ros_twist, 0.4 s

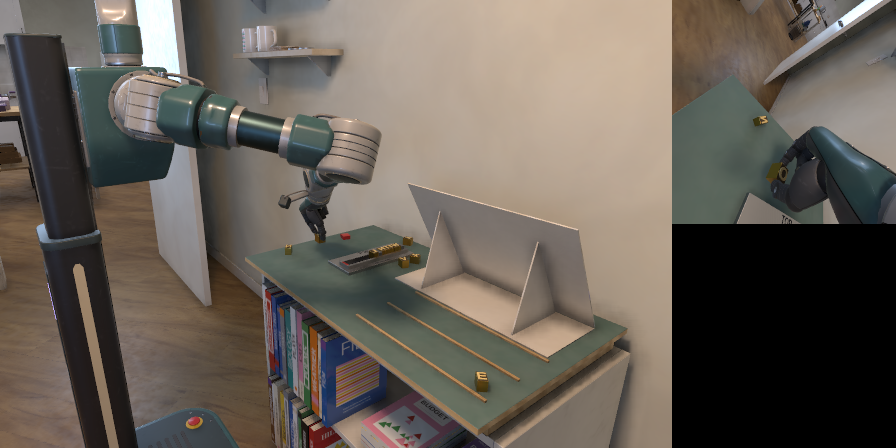R 487 -21 136, 32 -3 -95, 9 100 0, 10, tips 15 29 124, 15 64 125, 7 44 64, -9 41 57, -21 41 52. Base. Camera -161 -1015 569, 55 77 -32, 81 -58 -1

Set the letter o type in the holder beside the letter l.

twist: {linear: {x: 0.177, y: -0.153, z: 0.000}, angular: {x: 0.00, y: -0.01, z: 0.14}}
gripper: {position: 0.000}
thumb: {thumb_x: 0.000, thumb_y: 0.000, thumb_z: 0.000}
index: {index_x: 0.000, index_y: 0.000, index_z: 0.000}
middle: {middle_x: 0.000, middle_y: 0.003, middle_z: -0.004}
ring: {ring_x: -0.001, ring_y: 0.003, ring_z: -0.001}
little: {little_x: -0.001, little_y: 0.002, little_z: -0.002}
cmd_vel: {linear: {x: 0.000, y: 0.000}, angular: {z: 0.000}}
